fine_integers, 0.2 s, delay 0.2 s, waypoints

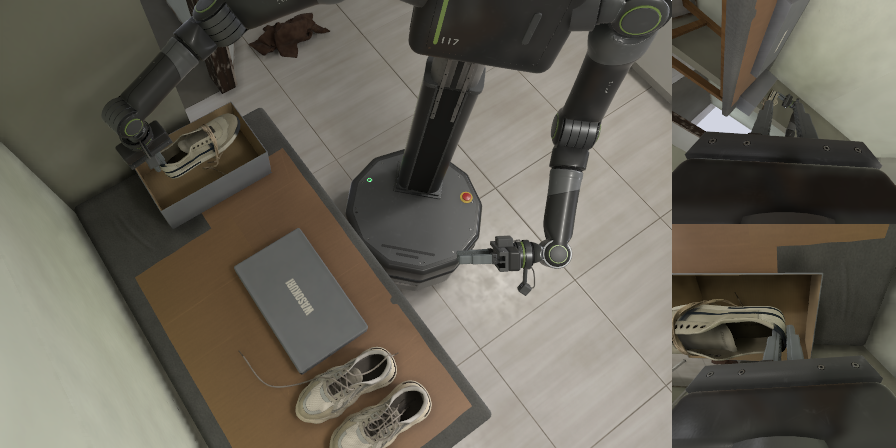R 345 -685 189, -3 7 -100, 76 -64 -7, 7. L 422 75 150, 20 -97 -12, 57 2 82, 30. Camera 902 -156 1381, -38 -6 -92, -19 98 2
34461,-68469,18870,-27760,-12901,-71,707,42189,7511,15046,15649,6569,-2903,3007

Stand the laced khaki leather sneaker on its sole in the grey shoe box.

34461,-68468,11870,-27755,-12867,-8,0,42185,7565,14995,15640,6525,-2866,3007
